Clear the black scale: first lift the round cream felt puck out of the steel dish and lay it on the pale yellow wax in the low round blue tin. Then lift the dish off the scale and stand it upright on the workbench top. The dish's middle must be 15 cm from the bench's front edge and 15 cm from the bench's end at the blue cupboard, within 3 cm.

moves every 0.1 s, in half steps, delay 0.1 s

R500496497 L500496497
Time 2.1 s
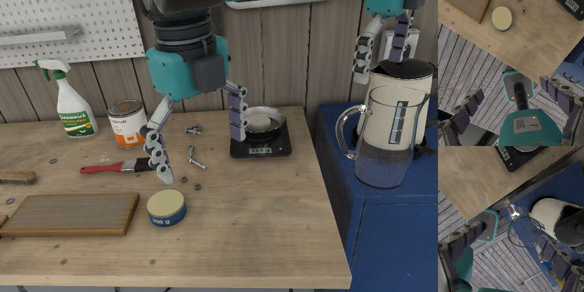C534 R571563393500600500576500565116e599466297 L489565339500600500576500565116e526468246

R489496509502502501500 L485496487500496500500
R470496528503504502500 L461498472500490500500
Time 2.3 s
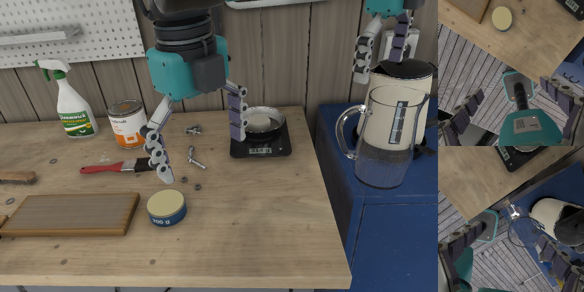C534 R570563394500600500576500564116e599466297 L488565339500600500576500565116e526468245

R449500552505506503500 L429498455500482500500
R429506572505508503500 L403498439500476500500
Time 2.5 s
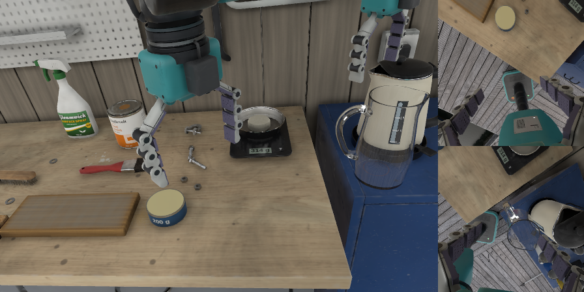C534 R567563397499600501577500563116e597467300 L484565336500600500573500568116e525468244

R420516586508510503500 L388498430500472500500
R417526590509510504465 L381498426500470500500
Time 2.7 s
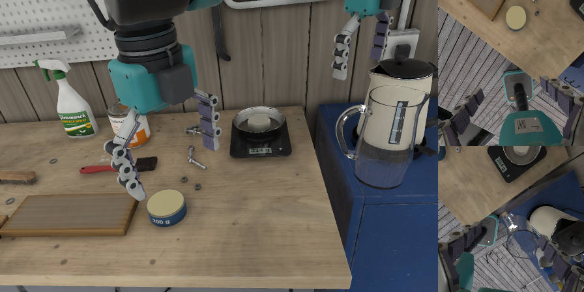C534 R560564404498600502579500561116e594470307 L475565331500600500568500574116e523468243

R418540589511510505500 L384498425500470500500
R420550586510510507500 L390496427500470500500
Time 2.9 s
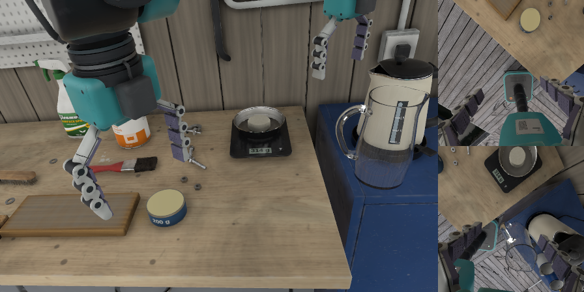C534 R553567412497600505581499559108e591473313 L465565325501600500561499579116e521468241

R422562582510510507500 L406496439499474502500
R426570580508510506500 L426496453499480502500
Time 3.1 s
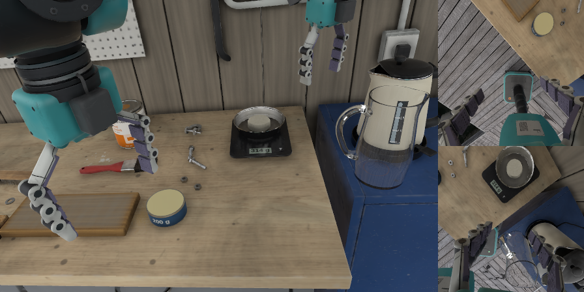C534 R547572419496600507583499556081e587477320 L456565319501600500554499584116e519468240

R427574579508510506500 L451498468499488502500
R429576577508510506500
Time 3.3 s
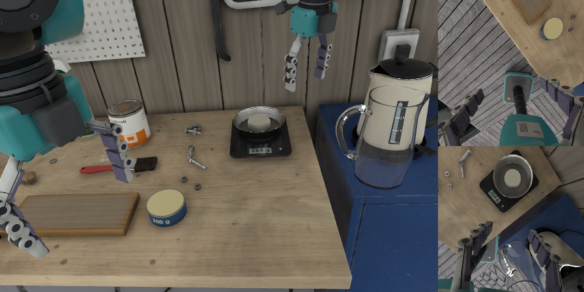C534 R540579426495599509584499554081e583483327 L451565316501600500551499586116e518468240

R431576576510510507500
R431578576511510505500
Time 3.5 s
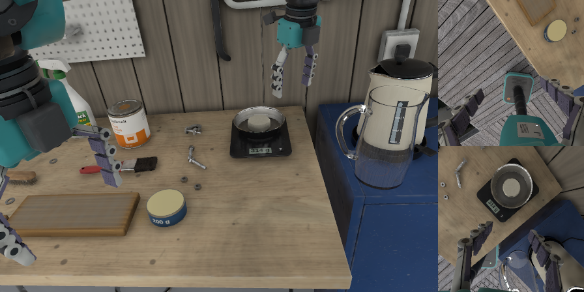C534 R534585432493599512586500551081e580489333 L450565315501600500550500587116e518468240

R433576575509510504500
R433572570509510504500
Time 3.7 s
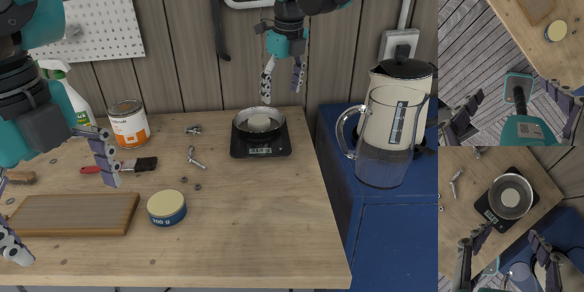C534 R529592439493599514587499549081e576496338 L450565315500600500550500587116e518468240

R442562562507508505500 L500496497
R453550550507506505500
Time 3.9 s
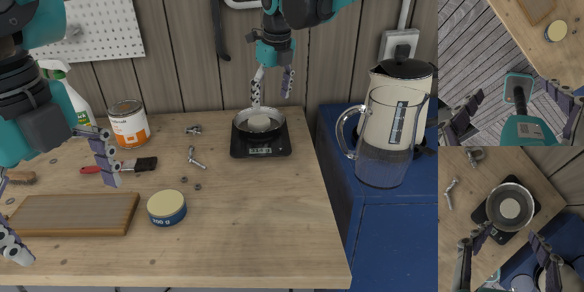C534 R523598444492598516589499547081e573503342 L450565315500600500550500587116e518468240

R470532532505504503500 L501496496
hold
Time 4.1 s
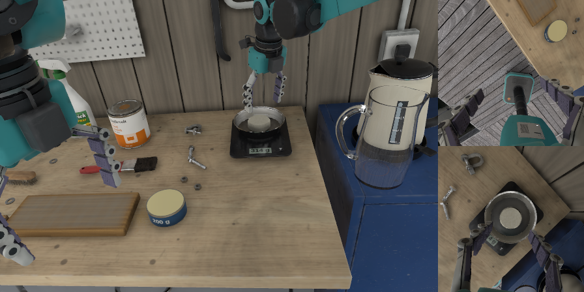C534 R520601447492598517589500546081e572507344 L450565315500600500550500587116e518468240

R495502504
hold
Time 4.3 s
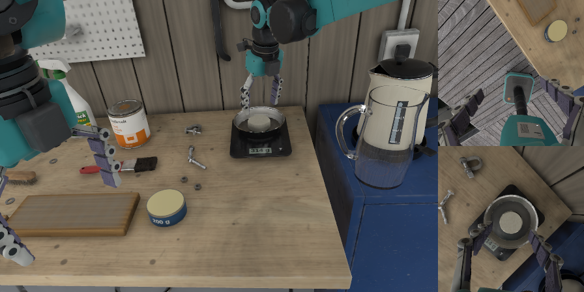C534 R519603449491598518589500545081e570510345 L450565315500600500550500587116e518468240

hold
hold
hold
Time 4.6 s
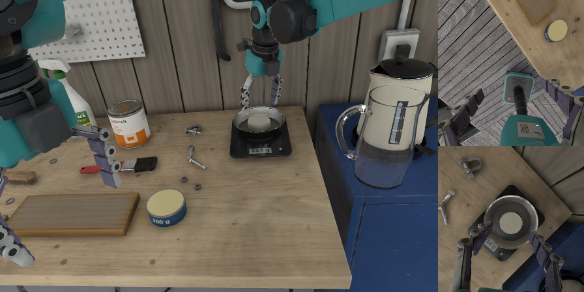C534 R519603449491598518589500545081e570510346 L450565315500600500550500587116e518468240

hold
R502494497 L501496496
R502492497 L501494496
hold
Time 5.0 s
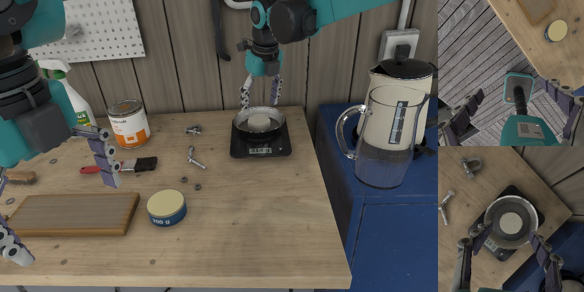C534 R519603449491598518589500545081e570510345 L450565315500600500550500587116e518468240

hold
hold
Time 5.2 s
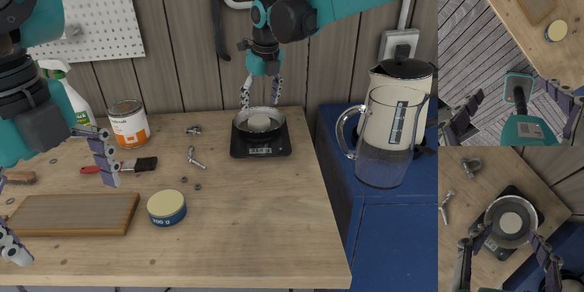C534 R519602449491598518589500545081e570509345 L450565315500600500550500587116e518468240

R497518500
R498542503502502501500
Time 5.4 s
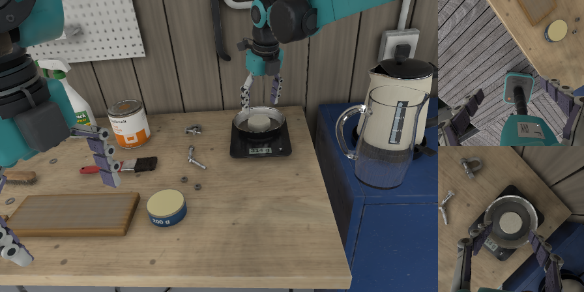C534 R519603449491598518589500545081e570510346 L450565315500600500550500587116e518468240

R495558507
R496560509
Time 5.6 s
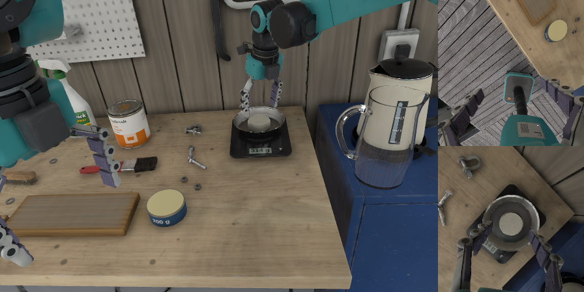C534 R519606449491598519590500544081e570511346 L450565315500600500550500587116e518468240

R496554509500500500500
R497548508
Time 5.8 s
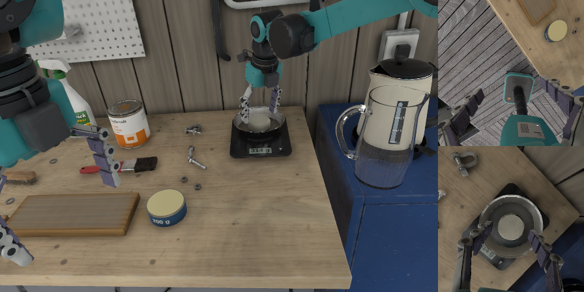C534 R518613450491598519590500544081e569516348 L450565315500600500550500587116e518468240

R498530503
R500514500
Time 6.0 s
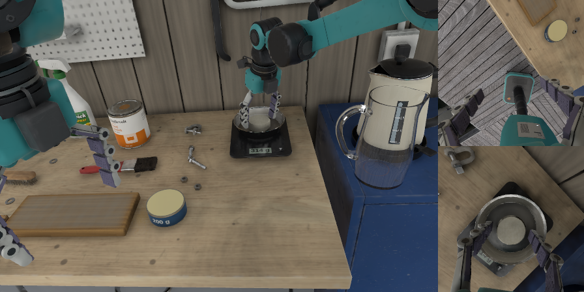C534 R518617451491598519590500544081e568519349 L450565315500600500550500587116e518468240

hold
R500496497500500500463
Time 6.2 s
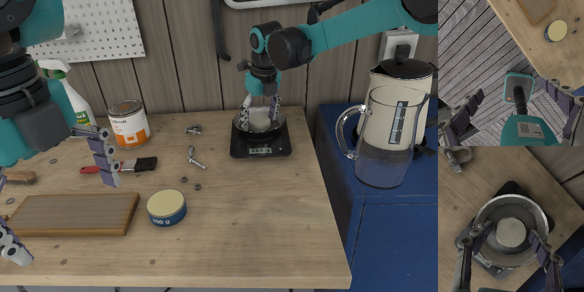C534 R518617451491598519590500544081e568519350 L450565315500600500550500587116e518468240

R500496497
hold
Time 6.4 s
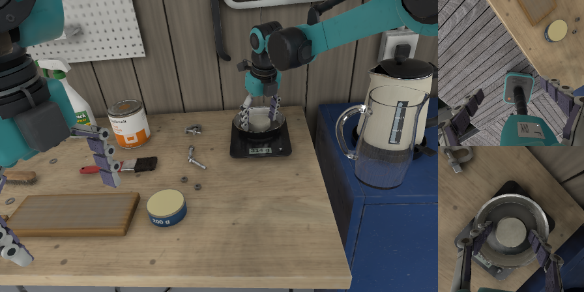C534 R518617451491598519590500544080e568519350 L450565315500600500550500587116e518468240

hold
hold
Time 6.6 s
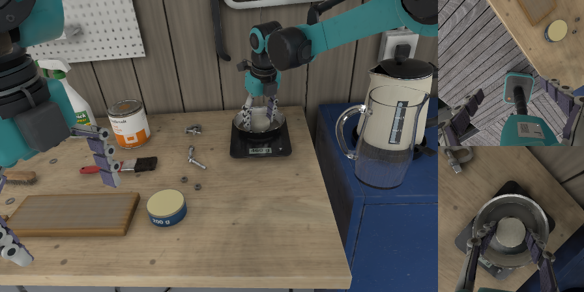C534 R518617451491598519590500544059e568519350 L450565315500600500550500587116e518468240

hold
hold
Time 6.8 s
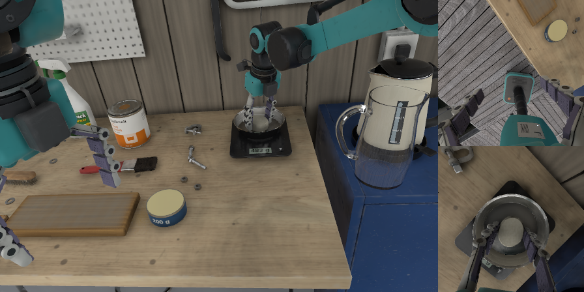C534 R518617451491598519590500544050e568519350 L450565315500600500550500587116e518468240

hold
hold
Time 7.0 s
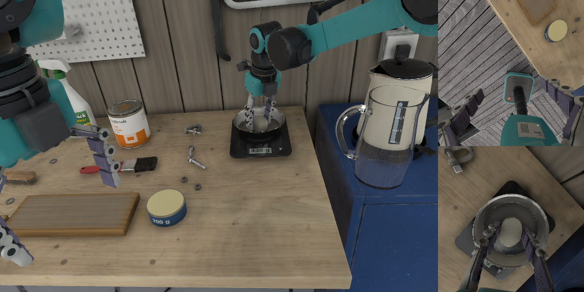C534 R518617451491598519590500544046e568519350 L450565315500600500550500587116e518468240

hold
R501466498500500500497
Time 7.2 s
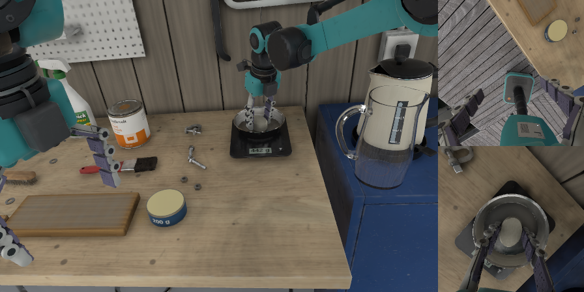C534 R518617451491598519590500544046e568519350 L450565315500600500550500587116e518468240

R499436494
R483412476500496500500
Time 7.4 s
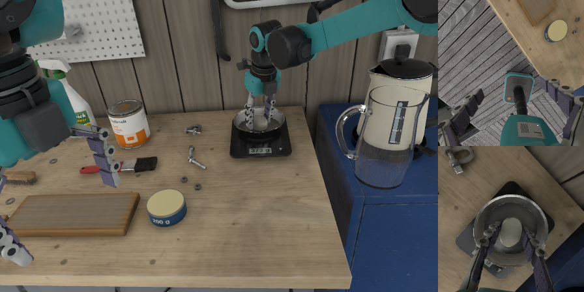C534 R518615451491598519590500544046e568519349 L450565315500600500550500587116e518468240

R461410451500492500500
R437432423500486500500
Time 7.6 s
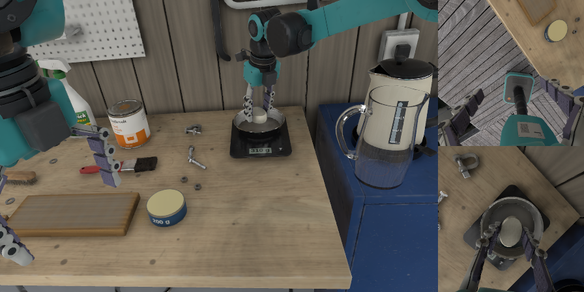C534 R517608449491598518589500545046e569515348 L450565315500600500550500587116e518468240

R419462404500482500500
R409486394500478500500
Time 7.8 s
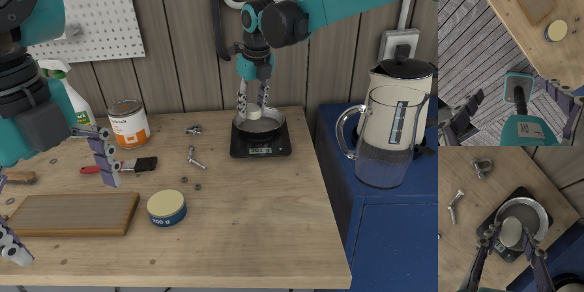C534 R510602441490598518587500550045e567507342 L450564315500600500550500587116e518468240

R405494389500478500500
R406496387500478500500
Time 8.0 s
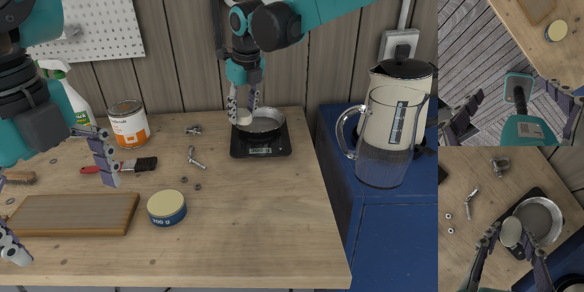C534 R504602434489598518584500554045e566505340 L450565315500600500550500587116e518468240

R406496387500478500500
R406498387500478500500
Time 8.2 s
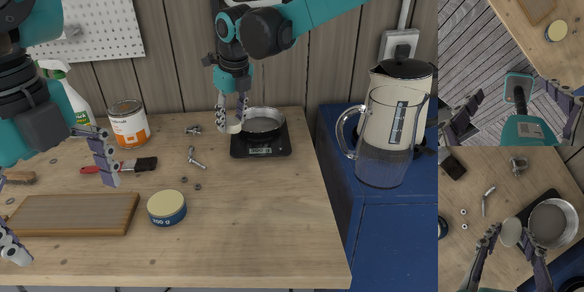C534 R494602423488598517580499560045e561501333 L450565315500600500550500587116e518468240

R406498387499478502500
R406498387499478502500
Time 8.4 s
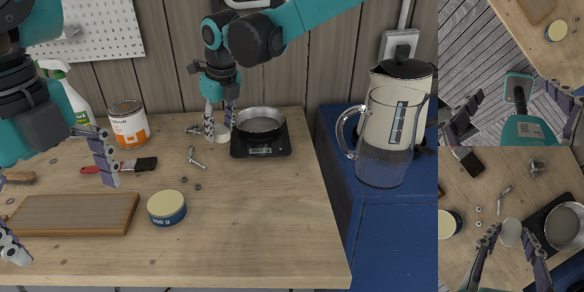C534 R486602413487598517576499565045e559499329 L450565315500600500550500587116e518468240

R406498387499478502500
R406498387500476500500
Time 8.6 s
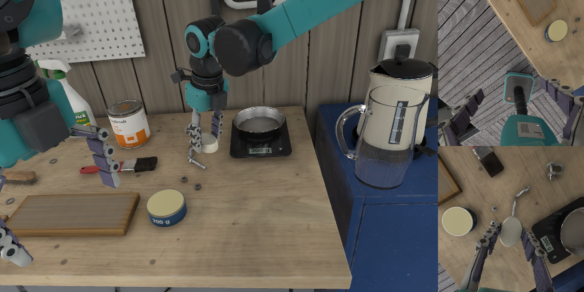C534 R479602404485598516571500570045e556498326 L450565315500600500550500587116e518468240

R408500388498478499500
R411510393498478499500
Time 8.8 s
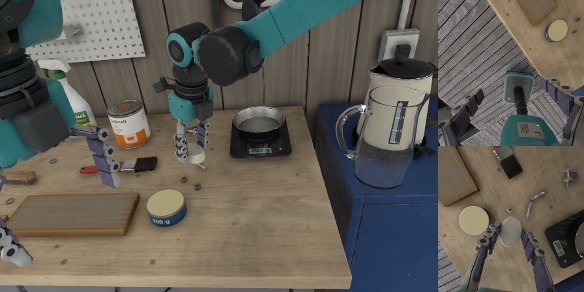C534 R471602395485598515567499575045e553497322 L450565315500600500550500587116e518468240

R418524401499478502500
R434534419499482502500
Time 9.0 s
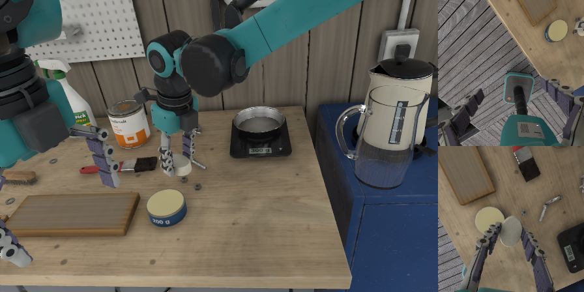C534 R464604386484598513562499579045e549498319 L450565315500600500550500587116e518468240

R452536439499486502500
R473524466
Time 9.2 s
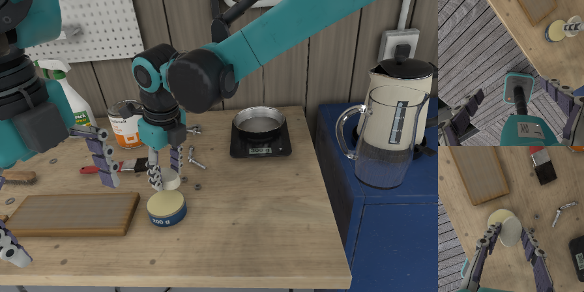C534 R459607380483598513558500581045e547500317 L450565315500600500550500587116e518468240

hold
hold
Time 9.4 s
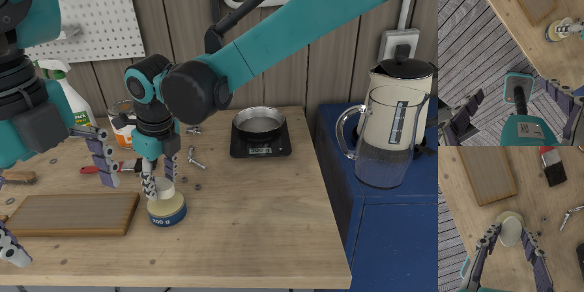C534 R457609378483598512557500582045e546501317 L450565315500600500550500587116e518468240

hold
hold
R503498500
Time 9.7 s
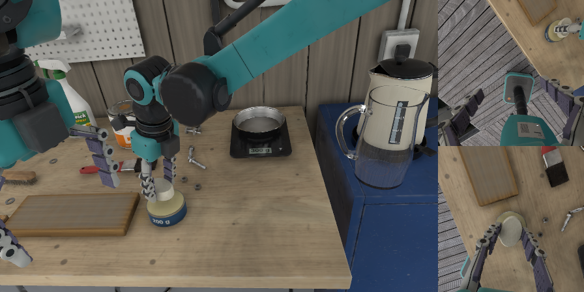C534 R457609378483598512557500582045e545501317 L450565315500600500550500587116e518468240

R503500500
R504514501500498500500
R503530502
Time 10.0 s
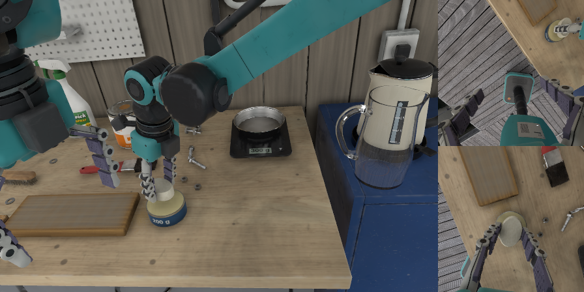C534 R457610378483598512557500582045e545501317 L450565315500600500550500587116e518468240

R503538502
R503534500500500500538
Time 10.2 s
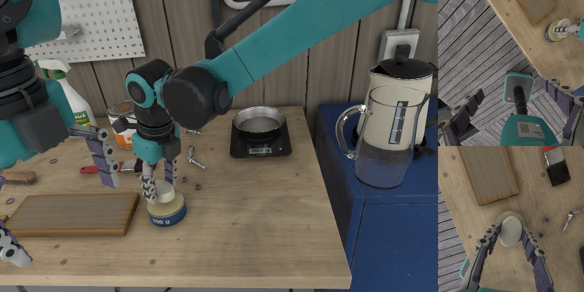C534 R457613379483598512556500583045e544503318 L450565315500600500550500587116e518468240

R503522500
hold
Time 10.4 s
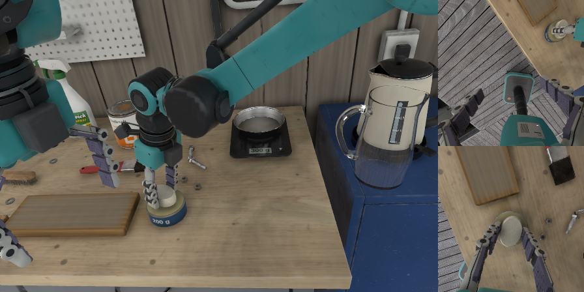C534 R457616379483598512556500583049e544505319 L450565315500600500550500587116e518468240

hold
hold
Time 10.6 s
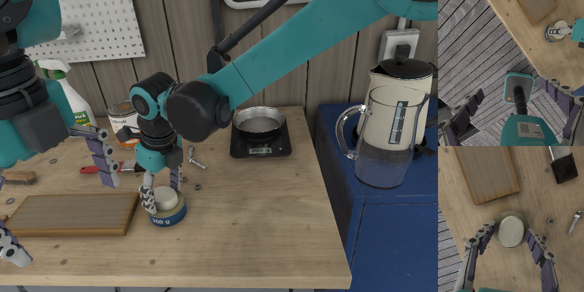C534 R457617379483598512556500583084e543505319 L450565315500600500550500587116e518468240

hold
hold
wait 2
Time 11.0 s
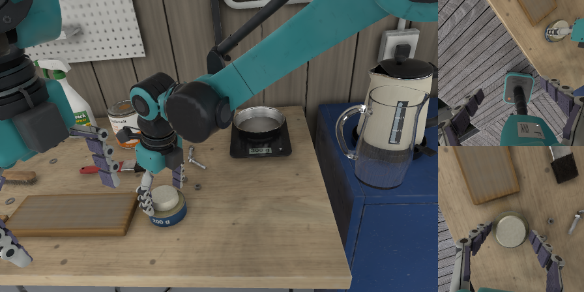C534 R457617379483598512556500583083e543505319 L450565315500600500550500587116e518468240

R504470498
R506442499
R517414510501500498500
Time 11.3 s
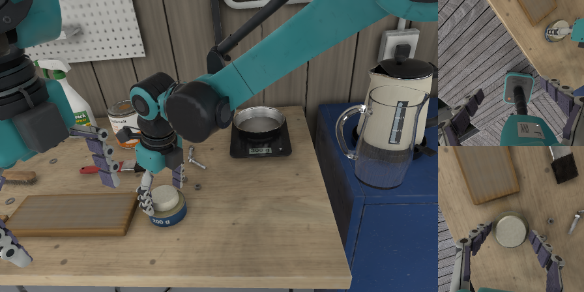C534 R457616379483598512556500583083e544505319 L450565315500600500550500587116e518468240

R533406526503498495500 L504496498
R556428552507496490500
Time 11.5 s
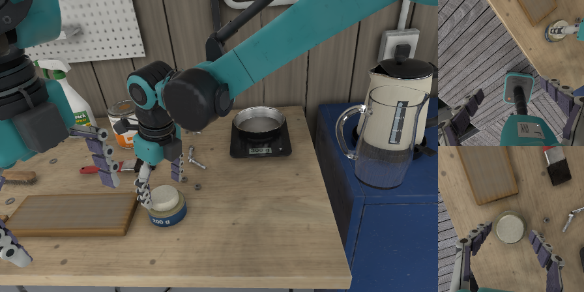C534 R458610379483598512556500583083e546501317 L450565315500600500550500587116e518468240

R576458573509494487460
R590484588510494483460
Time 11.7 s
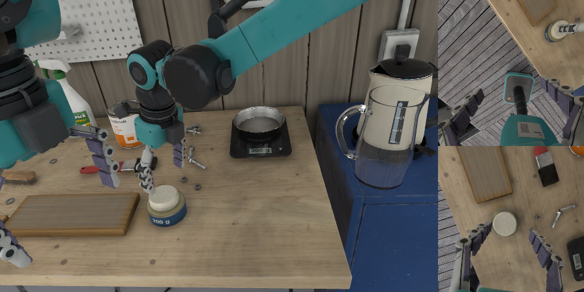C534 R461603382485598513556497583083e549498317 L450565315500600500550500587116e518468240

R595496594510494483460
R595500594511494481460
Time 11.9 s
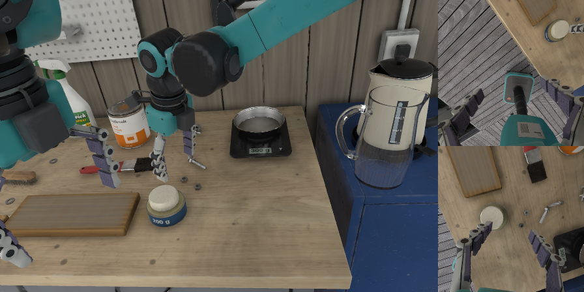C534 R468601389489598516554493584076e551497319 L450565315500600500550500587116e518468240

R596500592511494481500
R596500592511494481500
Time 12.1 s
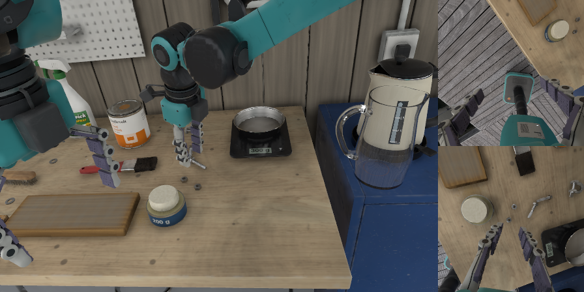C534 R476601398494598518552488585036e553497322 L450565315500600500550500587116e518468240

R598500594511494481500
R595502594511494481500
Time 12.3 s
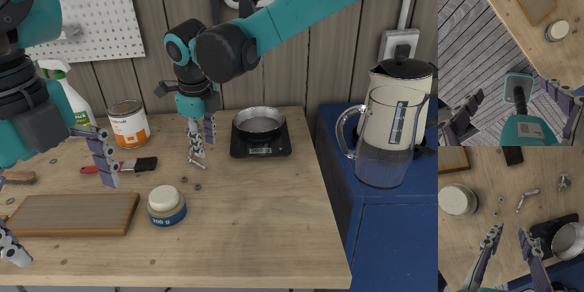C534 R483601405499598521549482585036e554498325 L450565315500600500550500587116e518468240

R594504593510494483500
R590512588510494483500
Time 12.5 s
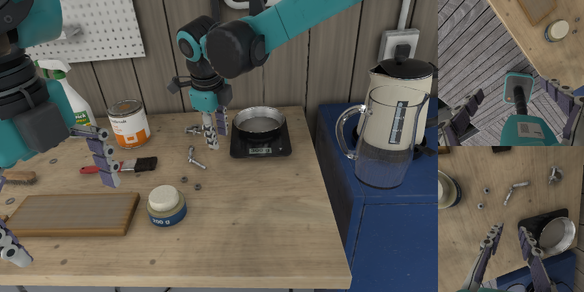C534 R493602415505597525546476585036e557500329 L450565315500600500550500587116e518468240

R584516582510494483500
R570520567510494485500
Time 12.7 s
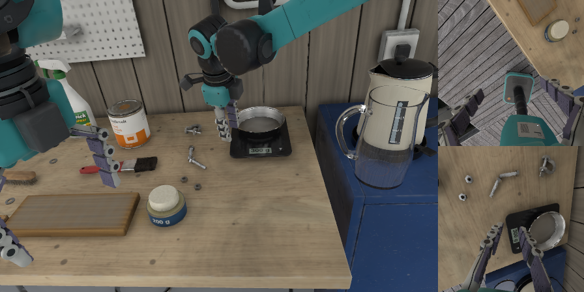C534 R500603423509596527543472586036e558502332 L450565315500600500550500587116e518468240

R553518550508496489500
R534512529
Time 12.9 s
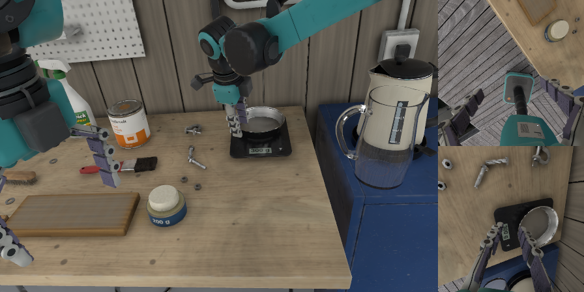C534 R505605428512595529541469586036e559503333 L450565315500600500550500587116e518468240

hold
hold
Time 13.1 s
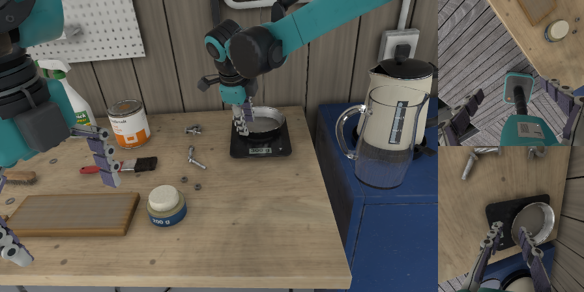C534 R508606431514594531540466585036e559505335 L450565315500600500550500587116e518468240

hold
R501498498
